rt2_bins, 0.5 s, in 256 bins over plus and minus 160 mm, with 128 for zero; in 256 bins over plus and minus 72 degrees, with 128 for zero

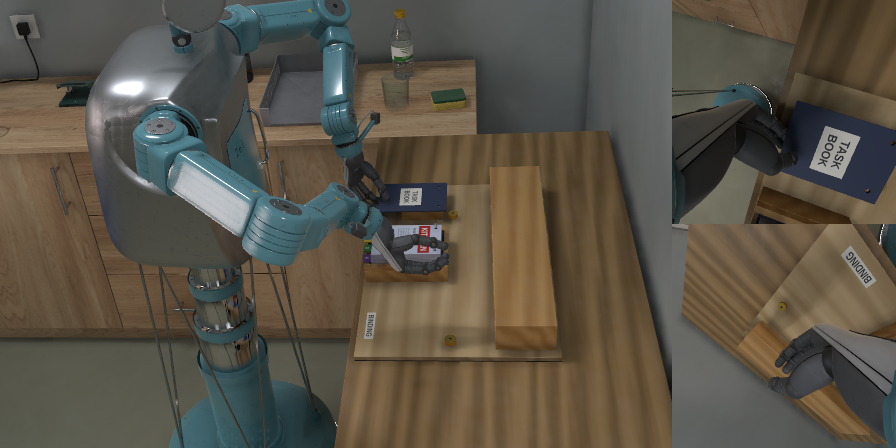R 528 -199 1028, 100 0 0, 0 0 -100, 17, tips 15 31 124, 21 63 125, 4 63 125. L 377 187 891, 69 -39 -61, 53 -30 79, 14, tips 16 -34 123, 21 -62 125, 4 -65 125. Base. Camera 599 -1634 2138, -15 80 -58, 99 11 -10

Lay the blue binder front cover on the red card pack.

0 128 128 128 128 128 128 210 128 128 128 128 128 128 128 128 128 132 126 128 126 124 128 202 127 132 130 128 126 129 128 128 129 128 128 128
